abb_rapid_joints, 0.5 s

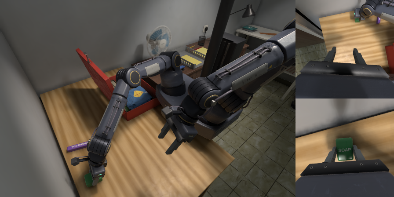R joints -14 87 9 40 -48 50 50, 691 10 30, 30 -5 -95, -16 -99 0, 52. L joints 3 5 10 116 -23 39 1, 447 201 320, 40 -13 -91, -30 -95 1, 55. Torso joints 581. Base. Camera 694 411 802, -46 -59 -66, -80 60 2
T_ROB_R: MoveAbsJ [-14.3,87.1,9.2,39.8,-48.1,50.4,50.5], vmax, fine, tool0;
T_ROB_R: g_MoveTo 52.5;
T_ROB_L: MoveAbsJ [2.5,4.6,10.1,115.6,-23.3,39.4,1.2], vmax, fine, tool0;
T_ROB_L: g_MoveTo 55.3;
Set_torso [581.0];
Set_base [0.0,0.0,0.0];

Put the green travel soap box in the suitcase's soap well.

T_ROB_R: MoveAbsJ [-14.1,86.8,9.2,40.4,-48.2,49.6,50.8], vmax, fine, tool0;
T_ROB_R: g_MoveTo 47.7;
Set_base [0.1,0.0,0.0];
